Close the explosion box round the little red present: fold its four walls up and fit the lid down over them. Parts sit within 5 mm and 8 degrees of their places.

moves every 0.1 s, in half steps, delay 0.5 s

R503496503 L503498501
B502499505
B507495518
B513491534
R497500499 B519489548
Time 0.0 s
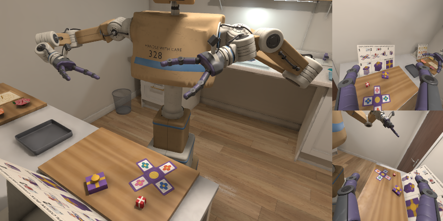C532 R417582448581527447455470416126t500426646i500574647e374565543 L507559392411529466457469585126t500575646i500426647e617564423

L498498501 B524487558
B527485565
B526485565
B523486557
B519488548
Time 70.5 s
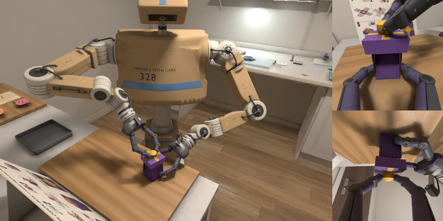C532 R488633395557565450566500575023t500481646i500520646e393575419 L493654398424531443440500580052t500535646i500466646e599623456

R500510502
R500506502
R500504502
R500502502
R500502502
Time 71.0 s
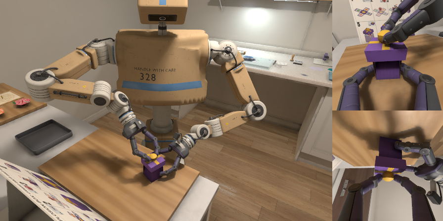C532 R488637395557565450566500575023t500481646i500520646e393578420 L493654398424531443440500580052t500535646i500466646e599623455

hold
hold
L500498502500500500500
hold
hold
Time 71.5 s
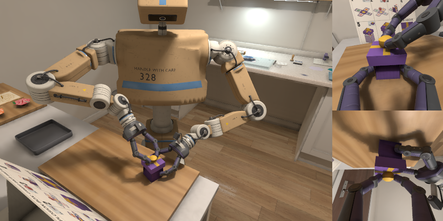C532 R488639395557565450566500575023t500481646i500520646e392581420 L493654398424531443440500580052t500535646i500466646e599623455

hold
L500498502
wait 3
Lt500494499i500510499
Lt500498500i500503500
Lt500501500i500499500
Lt500504500i500497500
Lt500506500i500495500
Lt500513500i500486500
Lt500510500i500489500
hold
Li500498500
hold
L504496506
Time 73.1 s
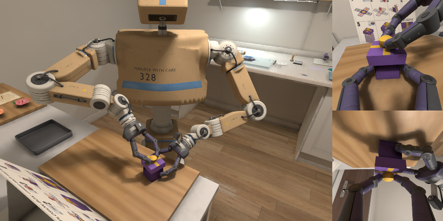C532 R488639395557565450566500575023t500481646i500520646e392581420 L493654398424531443440500580059t500539646i500462647e599623456

L522494518
L541490533
L557476547
L565462553
L555456547
L537458533
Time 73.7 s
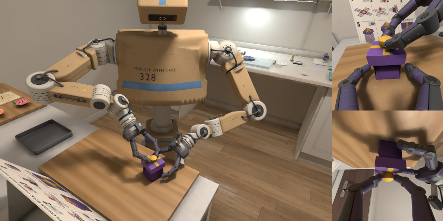C532 R488639395557565450566500575023t500481646i500521646e392581420 L493654398424531443440500580080t500548646i500452647e600623456

L524468522
L516478514
L508488508
hold
hold
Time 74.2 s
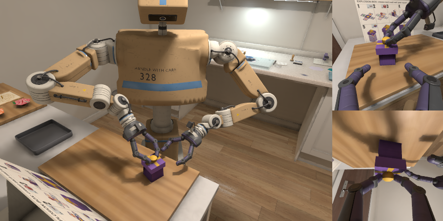C532 R488639395557565450566500575023t500481646i500520646e392581421 L509646410424531443439500580080t500548646i500452647e616615466

R500498502500500500500
hold
hold
hold
hold
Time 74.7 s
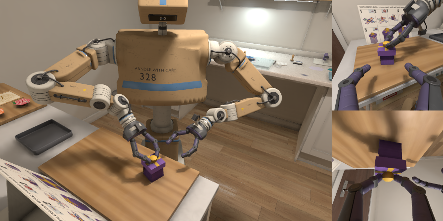C532 R488639395557565450566500575023t500481646i500520646e392581421 L512642413424531443440500580080t500548646i500452647e619613468

R500498502
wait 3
Rt500506498i500492498
Rt500501500i500498500
Rt500498500i500501500
Rt500496500i500503500
Rt500493500i500506500
Rt500485500i500515500
Rt500488500i500511500
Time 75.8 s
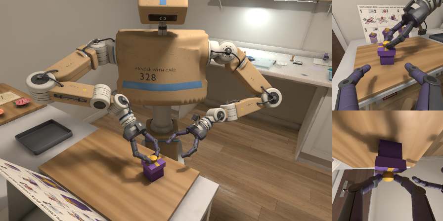C532 R488639395557565450566500575024t500480646i500521647e392581420 L512642413424531443440500580080t500548646i500452647e619613468

hold
hold
hold
R498492502
R498474502
R488462502
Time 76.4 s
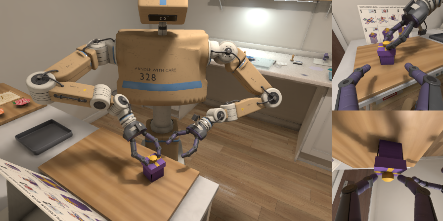C532 R488639395557565450566500575050t500466646i500533647e392581420 L512642413424531443440500580080t500548646i500452647e619613468

R460462503
R432466501
R418476501
R418484501
R430486499
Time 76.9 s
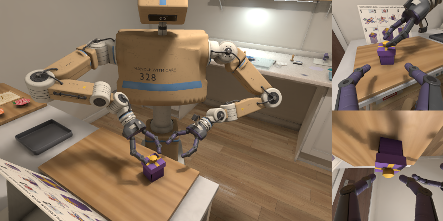C532 R488636395557565450566500575054t500464646i500535647e392579420 L512642413424531443440500580080t500548646i500452647e619613468

R450490499
R464492499
R478494502
hold
R498498502
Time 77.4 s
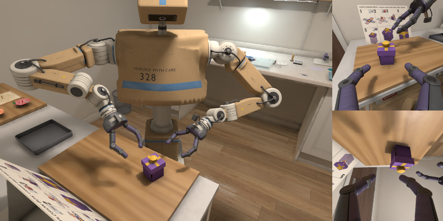C532 R469629395557565450566500575054t500464646i500535647e375573432 L511642413424531443440500580080t500548646i500452647e619613468

hold
hold
hold
hold
hold
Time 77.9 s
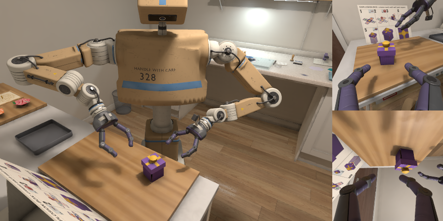C532 R461628395557565450566500575054t500464646i500535647e367572440 L511642413424531443440500580080t500548646i500452647e619613468

hold
hold
hold
hold
hold
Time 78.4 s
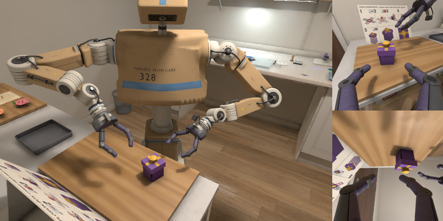C532 R461628395557565450566500575054t500464646i500535647e367572441 L511642413424531443440500580080t500548646i500452647e619613468

hold
hold
hold
hold
hold
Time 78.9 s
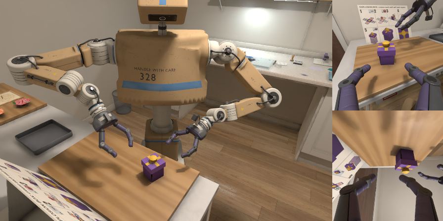C532 R461628395557565450566500575054t500464646i500535647e367572440 L511642413424531443440500580080t500548646i500452647e619613468

done
